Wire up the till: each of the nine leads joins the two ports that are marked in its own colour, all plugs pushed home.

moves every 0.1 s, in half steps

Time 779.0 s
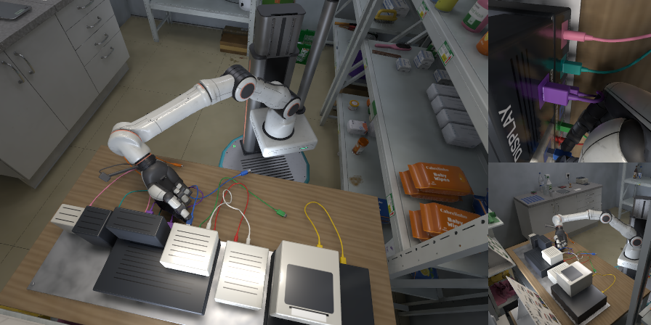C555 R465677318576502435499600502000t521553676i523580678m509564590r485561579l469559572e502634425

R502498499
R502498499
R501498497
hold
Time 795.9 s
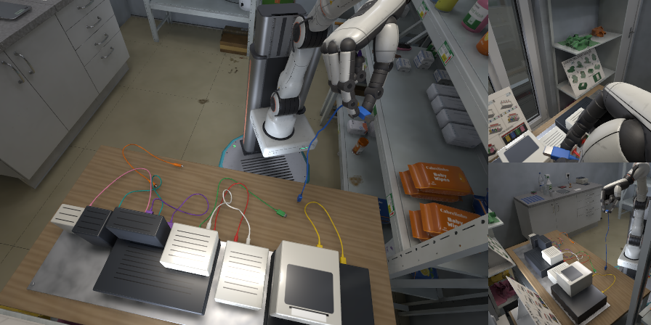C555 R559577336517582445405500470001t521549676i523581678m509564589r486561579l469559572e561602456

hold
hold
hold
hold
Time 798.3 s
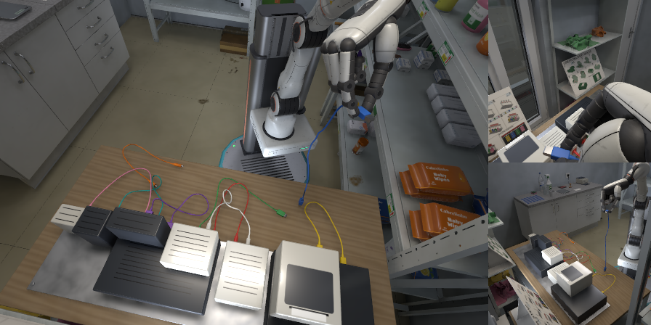C555 R559578336517582445405500470001t521549676i523581678m509564589r486561579l469559572e561602456

hold
hold
hold
hold
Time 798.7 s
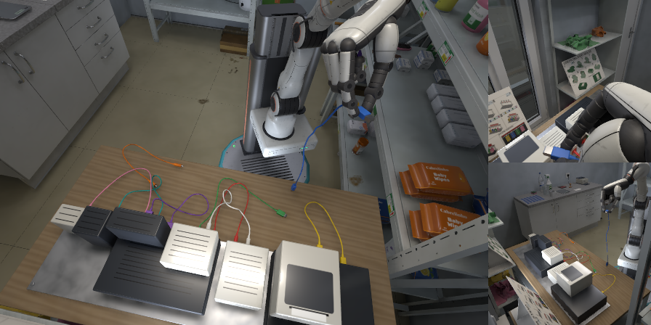C555 R559578336517582445405500470001t521549676i523581678m509564589r486561579l469559572e561602456

hold
hold
hold
hold
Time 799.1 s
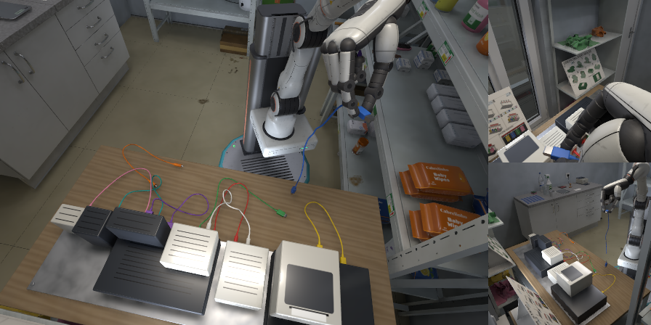C555 R559578336517582445405500470001t521549676i523581678m509564589r486561579l469559572e561602456

hold
hold
hold
hold
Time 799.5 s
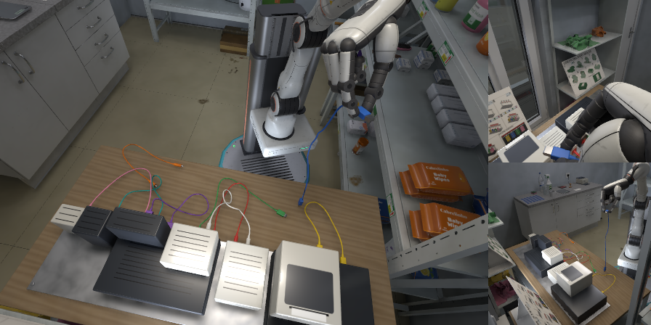C555 R559578336517582445405500470001t521549676i523581678m509564589r486561579l469559572e561602456

hold
hold
hold
hold
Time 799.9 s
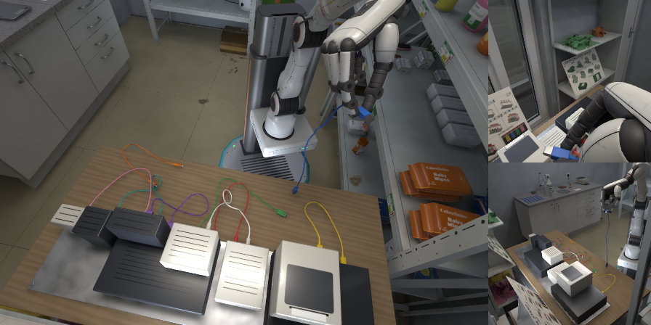C555 R559578336517582445405500470001t521549676i523581678m509564589r486561579l469559572e561602456

hold
hold
hold
hold
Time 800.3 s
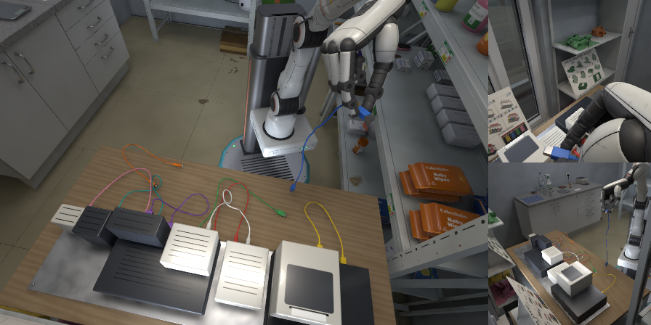C555 R559578336517582445405500470001t521549676i523581678m509564589r486561579l469559572e561602456

hold
hold
hold
hold
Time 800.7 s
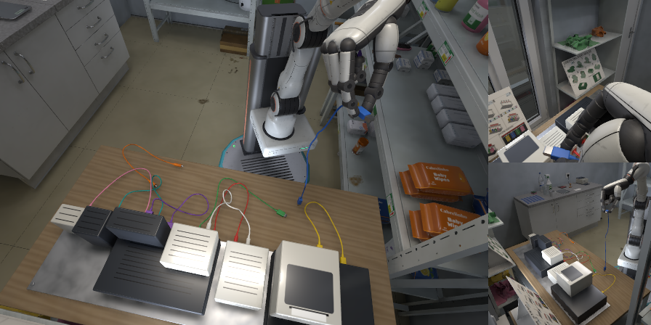C555 R559578336517582445405500470001t521549676i523581678m509564589r486561579l469559572e561602456

hold
hold
hold
hold
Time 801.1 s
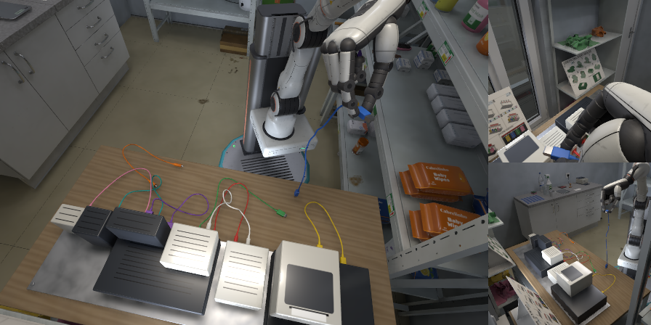C555 R559578336517582445405500470001t521549676i523581678m509564589r486561579l469559572e561602456

hold
hold
hold
hold
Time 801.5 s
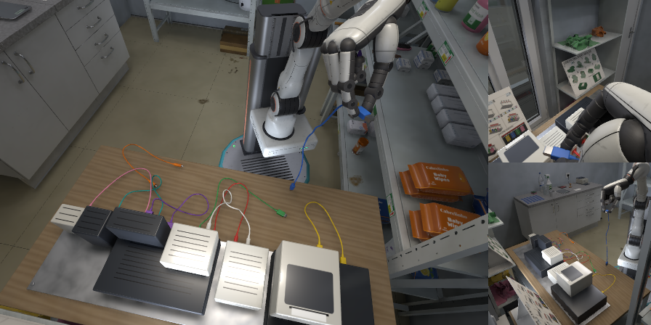C555 R559577336517582445405500470001t521549676i523581678m509564589r486561579l469559572e561602456

hold
hold
hold
hold
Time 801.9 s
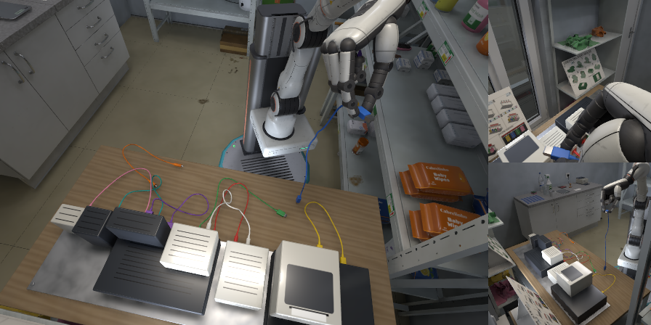C555 R559578336517582445405500470001t521549676i523581678m509564589r486561579l469559572e561602456

hold
hold
hold
hold
